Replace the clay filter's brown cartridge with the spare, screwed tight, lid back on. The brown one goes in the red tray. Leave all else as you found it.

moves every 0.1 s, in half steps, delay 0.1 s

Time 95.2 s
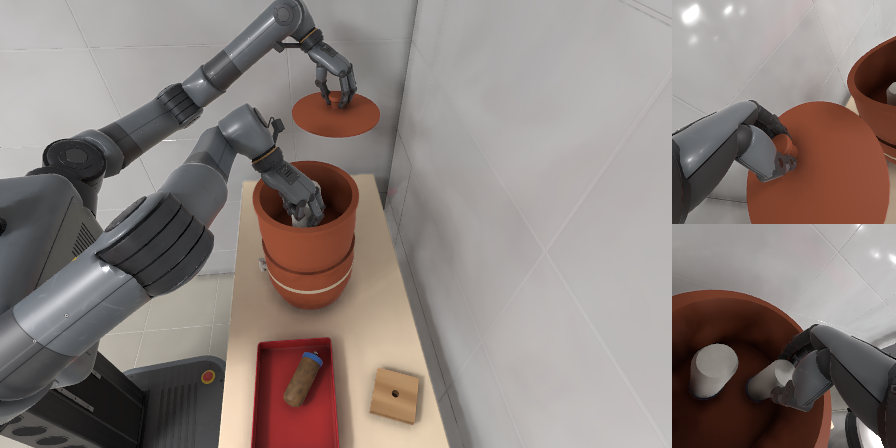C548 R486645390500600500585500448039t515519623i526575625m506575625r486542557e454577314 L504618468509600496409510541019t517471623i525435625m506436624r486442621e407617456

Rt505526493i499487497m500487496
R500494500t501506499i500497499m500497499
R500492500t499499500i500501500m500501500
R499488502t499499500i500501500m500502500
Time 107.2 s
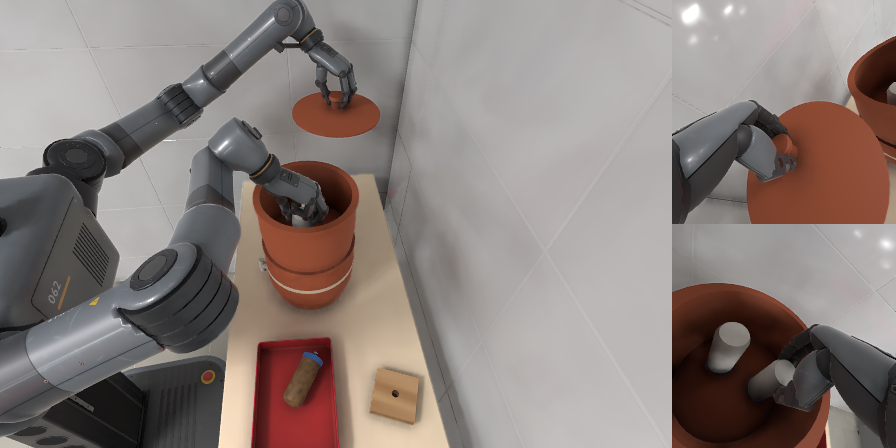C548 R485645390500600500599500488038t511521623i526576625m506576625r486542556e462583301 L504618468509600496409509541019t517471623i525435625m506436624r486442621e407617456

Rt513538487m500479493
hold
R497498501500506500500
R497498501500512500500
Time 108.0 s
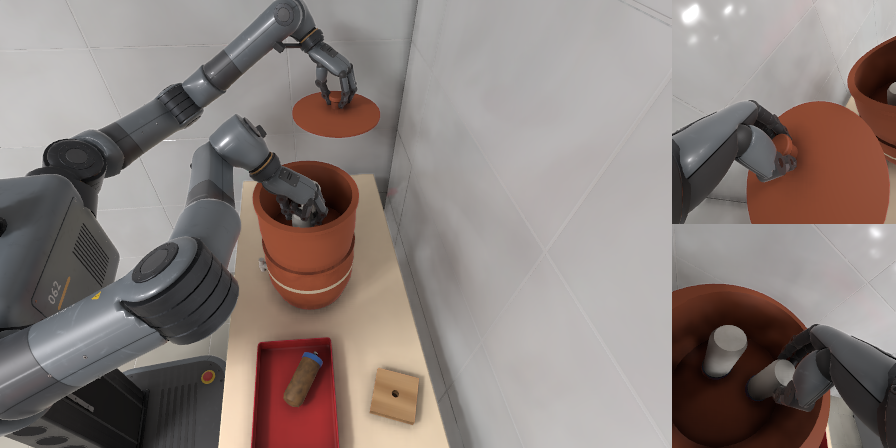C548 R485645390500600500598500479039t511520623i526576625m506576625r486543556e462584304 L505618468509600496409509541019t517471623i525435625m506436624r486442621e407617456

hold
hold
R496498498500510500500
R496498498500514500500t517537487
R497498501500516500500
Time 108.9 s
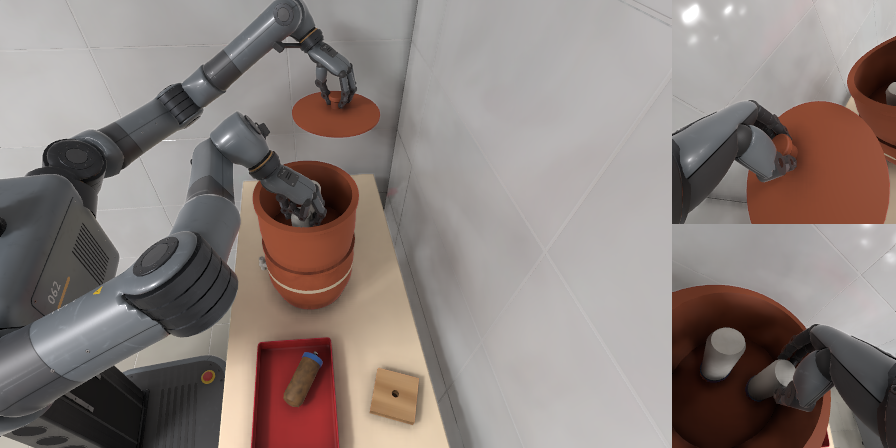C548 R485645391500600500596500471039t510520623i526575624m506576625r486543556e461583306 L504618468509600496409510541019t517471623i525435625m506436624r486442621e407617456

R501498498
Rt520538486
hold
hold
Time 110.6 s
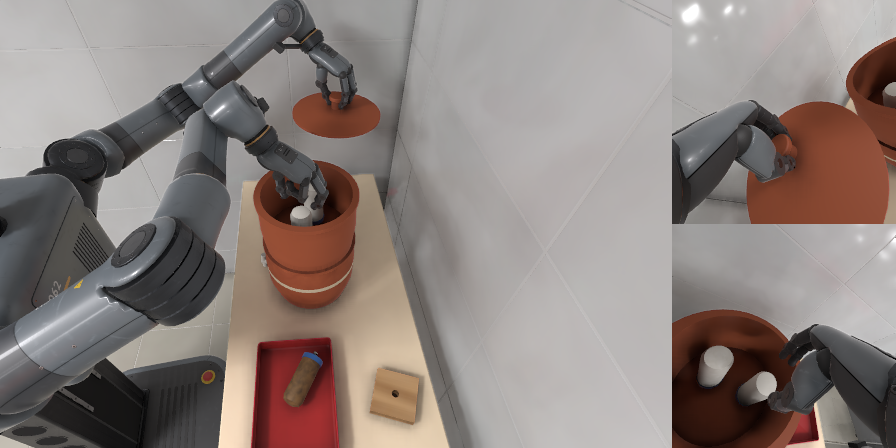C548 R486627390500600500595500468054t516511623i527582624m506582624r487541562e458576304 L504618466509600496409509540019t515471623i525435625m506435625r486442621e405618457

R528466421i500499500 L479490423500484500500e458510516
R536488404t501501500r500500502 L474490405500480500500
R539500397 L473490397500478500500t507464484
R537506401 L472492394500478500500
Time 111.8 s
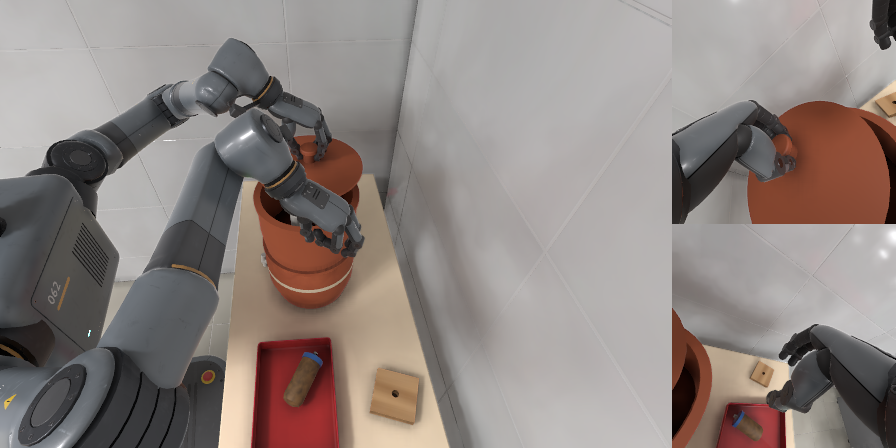C548 R500622352500600500595500468052t517512623i527581624m506581624r487540567e459576269 L488618406510599503401510494019t516471623i525435625m506436625r486442621e403619458

L494538478
L497536497
L497524501
L498516499
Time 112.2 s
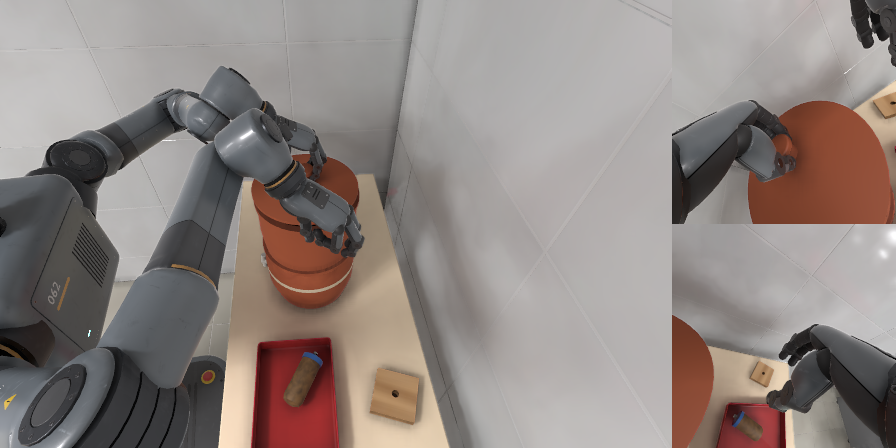C548 R500622353500600500595500468052t517512623i527581624m506581624r487540567e459576269 L487625401510599503401510491019t516471623i525435625m506436625r486442621e402622458

L498514499
L498510499
L498504499
hold
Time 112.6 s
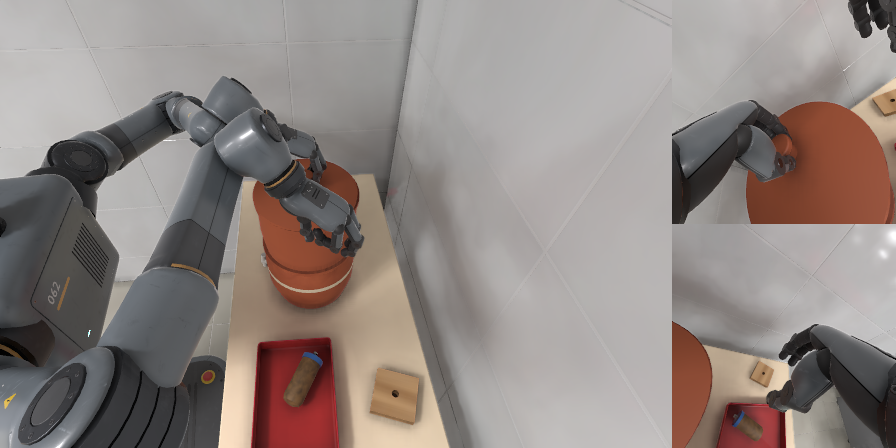C548 R500622353500600500595500468052t517512623i527581624m506581624r487540567e459576269 L487628401510599503401510491019t516471623i525435625m506436625r486442621e401623458

Lt507464485m499515493
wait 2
L500504500t503481494i499513496m499508497
L500502500t499500500i500501500m500500501
Lt500501500i500499500m500499500r500499500
L500500500t500501500i500499500m500498500r500498500
Lt500501500i500498500r500497500
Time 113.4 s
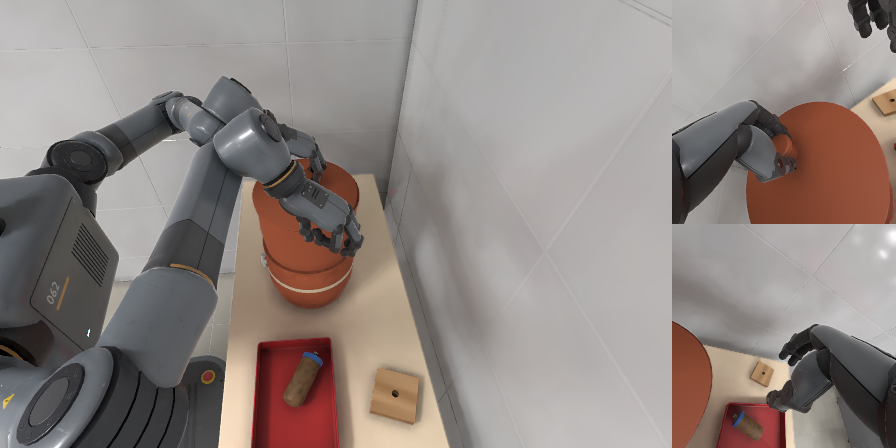C548 R500622352500600500595500468052t517512623i527581624m506581624r487540567e459576269 L486628401510599503401510491023t516473623i525433625m506434625r486441621e401623458

L500498500t500502500i500498500m500497500r500496500
Lt500509500i501492500m500491500r499488500
L500498500t501514500i501485500m500486500r498482500
L500498500t501517500i502483500m500483500r498478500
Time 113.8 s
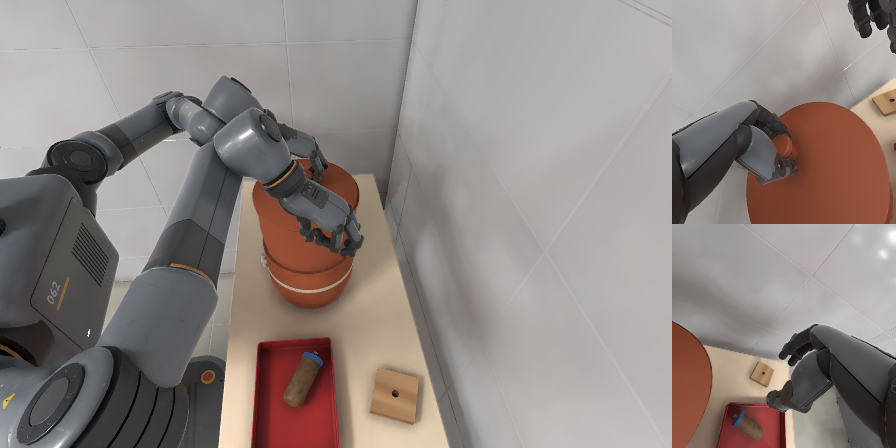C548 R500622352500600500595500468052t517512623i527581624m506581624r487540567e459576269 L486628401510599503401510491038t516480624i526426625m506426625r485430621e401623458

Lt501517500i502483500m500483500r499483500
L500498500t500513500i501488500m500487500r499485500
L500494500r499490500
L498482499
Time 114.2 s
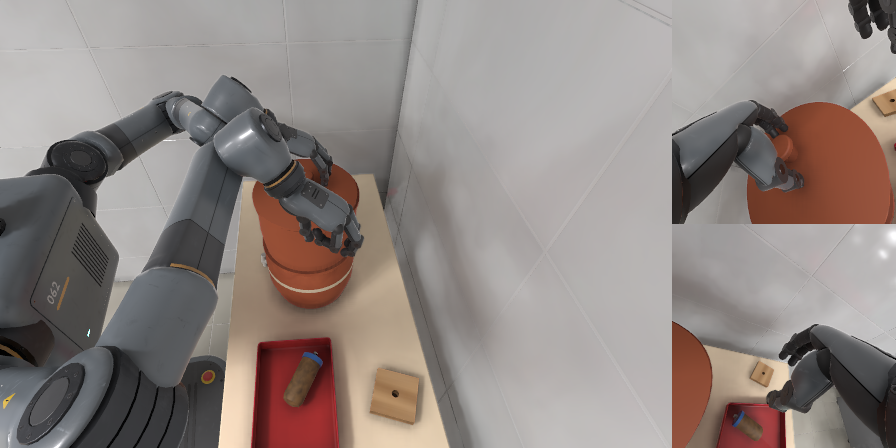C548 R500622353500600500595500468052t517512623i527581624m506581624r487540567e459576269 L487628401510599503401510491073t517498624i528408625m506408625r484410622e401623458

L498466499
L497444501
L490428507
L466432529
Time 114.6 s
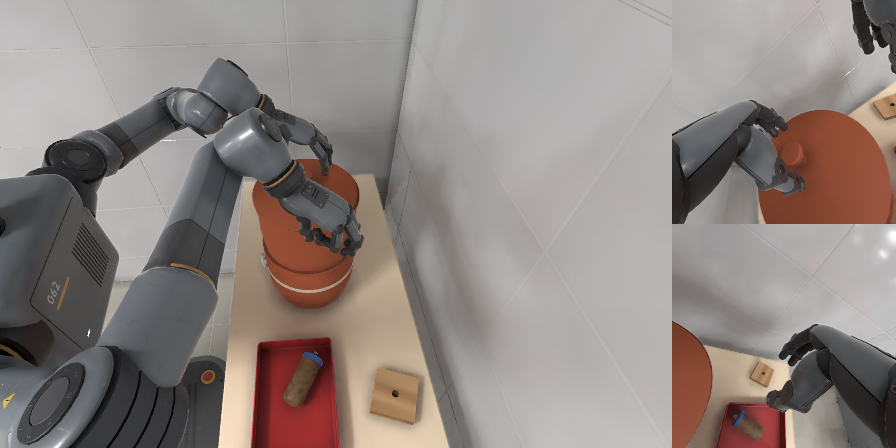C548 R500622352500600500595500468052t517512623i527581624m506581624r487540567e459576269 L486616402510599503401510491075t517499624i528407625m506407625r483407622e404618457

L441450550
L428466560
L428476560
L442486547
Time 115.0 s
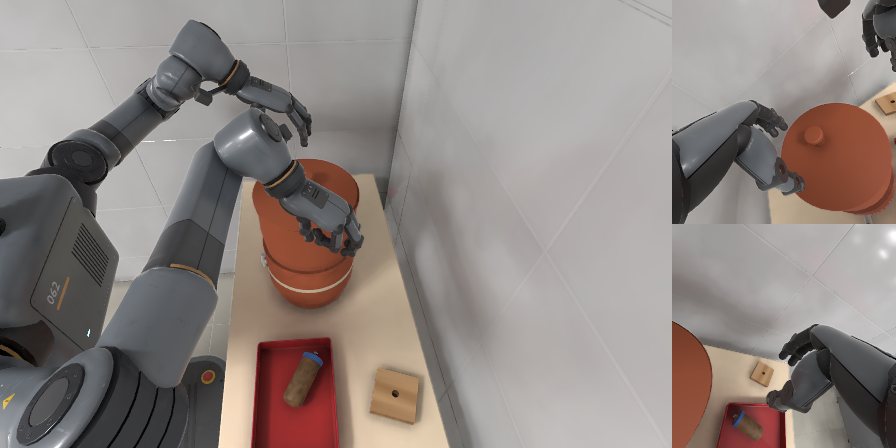C548 R500622353500600500595500468052t517512623i527581624m506581624r487540567e459576269 L471608414510599503401511491075t517499624i528407625m506407625r483407621e389616462

L459492534
L478496521
L490498509
hold
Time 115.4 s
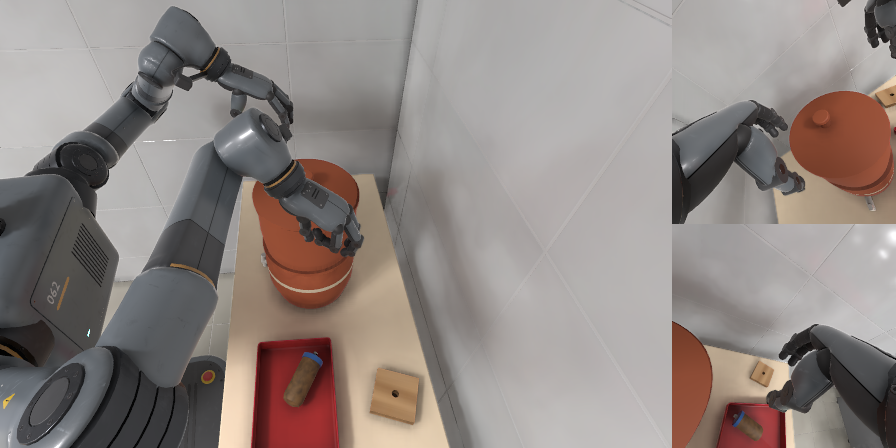C548 R500622353500600500595500468052t517512623i527581624m506581624r487540567e459576269 L465607418510599503401510491075t517499624i528407625m506407625r483407621e383619463

hold
hold
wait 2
L501502503
L503502503
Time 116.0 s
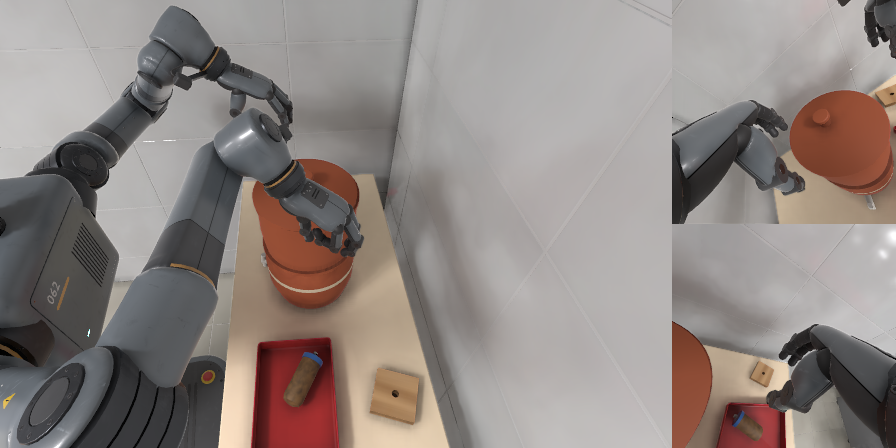C548 R500622352500600500595500468052t517512623i527581624m506581624r487540567e459576269 L465607419510599503401510491075t517499624i528407625m506407625r483407621e383619463

hold
hold
hold
hold
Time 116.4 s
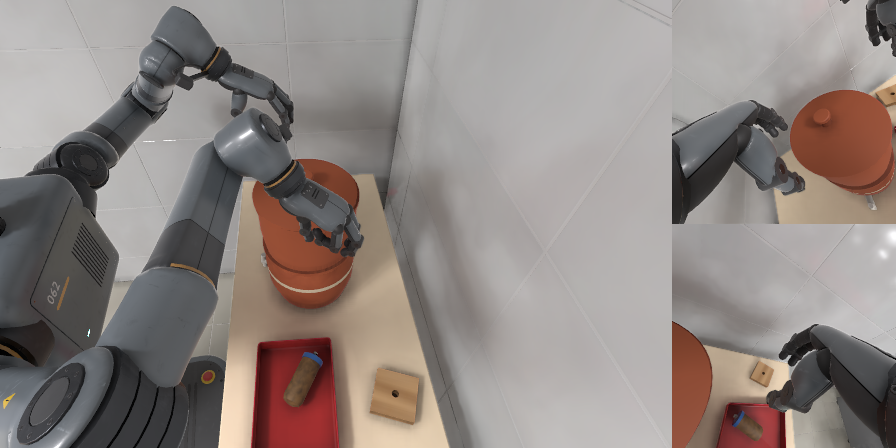C548 R500622353500600500595500468052t517512623i527581624m506581624r487540567e459576269 L466607419510599503401510491075t517499624i528407625m506407625r483407621e383619463

hold
hold
hold
hold
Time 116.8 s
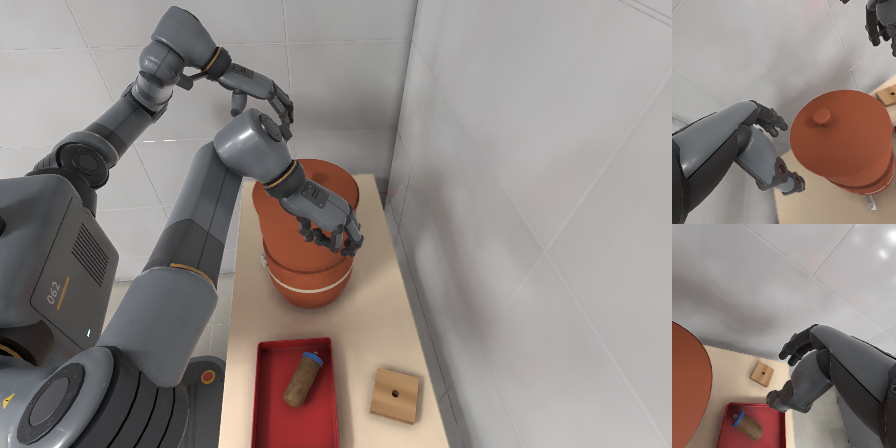C548 R500622353500600500595500468052t517512623i527581624m506581624r487540567e459576269 L466607419510599503401510491075t517499624i528407625m506407625r483407621e383619463

hold
hold
hold
hold
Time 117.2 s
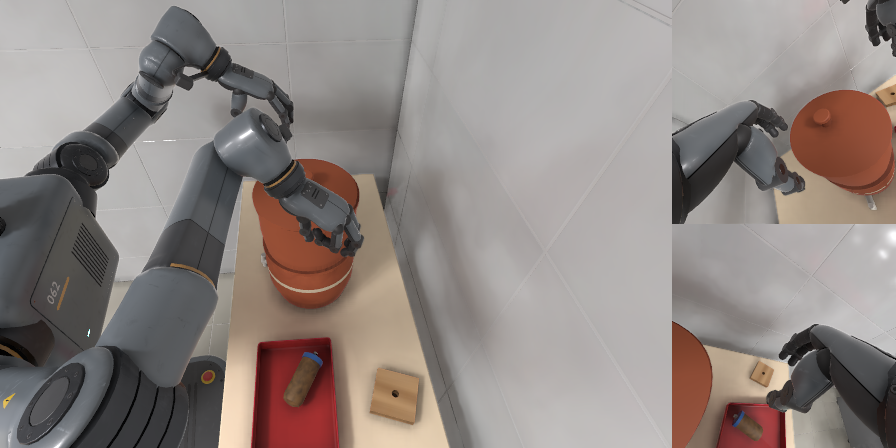C548 R500622353500600500595500468052t517512623i527581624m506581624r487540567e459576269 L466607419510599503401510491075t517499624i528407625m506407625r483407621e383619463

done
